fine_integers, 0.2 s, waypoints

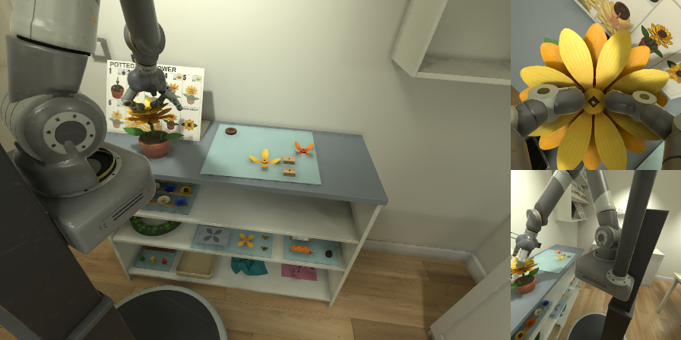R 476 255 192, 19 39 -90, 88 -47 -2, 18, tips 0 -23 158, 30 107 170, 0 18 160, -30 106 170. Base. Camera -149 -453 608, 72 31 -62, 44 -90 5
47563,25467,19212,-24448,-14514,-5458,1765,0,-2302,15827,3034,10656,17034,0,1793,15988,-3034,10643,17001,0,0,0

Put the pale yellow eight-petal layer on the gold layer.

47493,25478,17872,-24447,-14517,-5456,283,0,-2052,15654,3034,10670,17049,0,1391,15790,-3034,10687,16975,1,0,-2
